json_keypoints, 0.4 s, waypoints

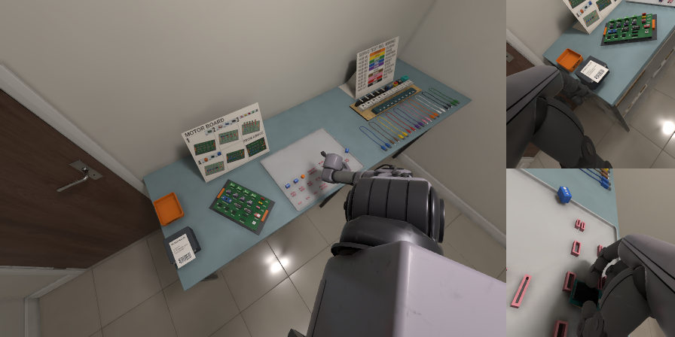R -9 -712 11, 0 0 -100, -73 -68 0, 8, tips 15 29 108, 22 61 109, 5 44 73, -11 40 65, -27 38 59. L 346 279 370, -23 8 -97, -55 81 20, 96, tips 15 12 123, 26 -105 124, 5 -106 125, -16 -106 122, -40 -102 103. Base. Head -64 60. Camera 189 -60 936, 22 -45 -87, -90 -44 0
{"right": {"points": [-9.8, -712.0, 130.9, 1.0, -702.2, 11.0, -19.8, -721.5, 10.9], "thumb": [15.0, 29.0, 107.6], "index": [22.1, 60.8, 109.0], "middle": [5.0, 43.9, 73.3], "ring": [-11.3, 40.1, 64.9], "little": [-27.0, 37.5, 58.7]}, "left": {"points": [374.1, 269.8, 485.9, 314.3, 326.3, 381.0, 377.9, 232.1, 358.1], "thumb": [15.1, 12.0, 123.1], "index": [25.9, -105.5, 124.4], "middle": [5.0, -106.2, 125.3], "ring": [-16.1, -106.3, 121.7], "little": [-39.7, -102.0, 103.2]}, "base": [0.0, 0.0, 0.000], "head": [-1.118, 1.049]}

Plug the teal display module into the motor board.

{"right": {"points": [-10.2, -710.8, 146.9, -2.4, -703.6, 27.0, -17.1, -717.2, 26.9], "thumb": [15.8, 33.8, 106.3], "index": [22.1, 56.6, 107.3], "middle": [5.0, 43.9, 69.3], "ring": [-11.4, 41.1, 62.2], "little": [-27.1, 38.6, 55.8]}, "left": {"points": [374.1, 270.2, 486.1, 314.3, 326.7, 381.2, 377.9, 232.4, 358.3], "thumb": [15.0, 12.0, 123.1]}, "base": [-0.1, 0.1, 0.000]}
